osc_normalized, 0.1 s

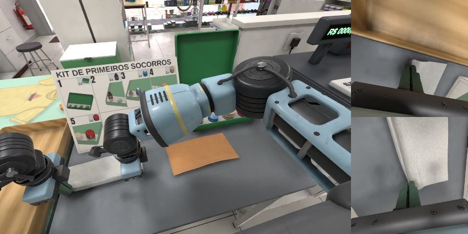R 445 44 827, 5 0 -100, 100 1 5, 3. L 440 251 830, 5 0 -100, 100 4 5, 2. Base. Head -15 45. Camera 196 -21 1302, 68 -18 -71, -26 -97 0

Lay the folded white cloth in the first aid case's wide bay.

[0.028, -0.004, 0.106, -0.002, -0.011, -0.014, 0.95, 0.027, -0.002, 0.099, 0.002, -0.007, -0.020, 0.97, 0.000, 0.000, 0.000, 0.000, 0.000]
